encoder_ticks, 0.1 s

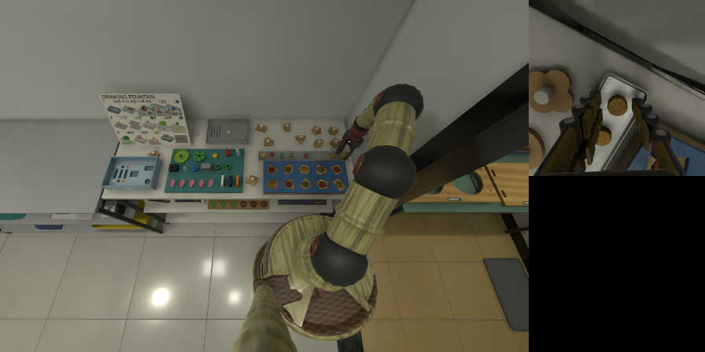R joints 35 51 34 65 0 29 35, 563 -371 829, 0 0 -100, -94 -35 0, 40. Torso joints 398. Base. Camera 40 175 1867, 41 -7 -91, -17 -99 0
2445,2626,2435,2792,2047,2379,2446,40,398,0,0,2048

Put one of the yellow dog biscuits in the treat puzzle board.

2446,2624,2438,2795,2052,2372,2434,25,398,0,0,2048
